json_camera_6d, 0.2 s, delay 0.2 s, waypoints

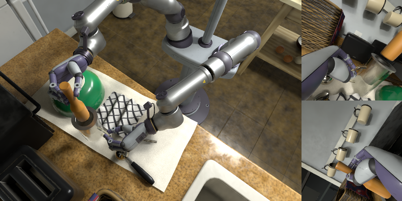R -229 -17 572, 38 77 -52, -92 32 -21, 16, tips 16 34 137, 24 66 138, 5 66 137, -13 68 133. L -159 129 772, -89 -6 46, 31 -81 50, 4, tips 17 -41 136, 23 -62 137, 5 -62 138, -12 -58 134. Camera 848, 4 -45 -89
{"right": {"position": [-0.229, -0.017, 0.572], "rotation": [-0.005, -0.557, -0.830, -0.924, 0.321, -0.210], "gripper": 0.016, "thumb": [0.016, 0.034, 0.137], "index": [0.024, 0.066, 0.138], "middle": [0.005, 0.066, 0.137], "ring": [-0.013, 0.068, 0.133]}, "left": {"position": [-0.159, 0.129, 0.772], "rotation": [-0.338, -0.588, -0.735, 0.312, -0.807, 0.502], "gripper": 0.004, "thumb": [0.017, -0.041, 0.136], "index": [0.023, -0.062, 0.137], "middle": [0.005, -0.062, 0.138], "ring": [-0.012, -0.058, 0.134]}}

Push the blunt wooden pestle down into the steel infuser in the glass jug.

{"right": {"position": [-0.230, -0.005, 0.598], "rotation": [-0.006, -0.562, -0.827, -0.925, 0.317, -0.209], "gripper": 0.000, "thumb": [0.018, 0.067, 0.123], "index": [0.022, 0.046, 0.130], "middle": [0.005, 0.056, 0.133], "ring": [-0.013, 0.064, 0.132]}, "left": {"position": [-0.159, 0.129, 0.772], "rotation": [-0.336, -0.594, -0.731, 0.325, -0.802, 0.502], "gripper": 0.000, "thumb": [0.021, -0.072, 0.122], "index": [0.022, -0.044, 0.130], "middle": [0.005, -0.049, 0.131], "ring": [-0.012, -0.052, 0.131]}}
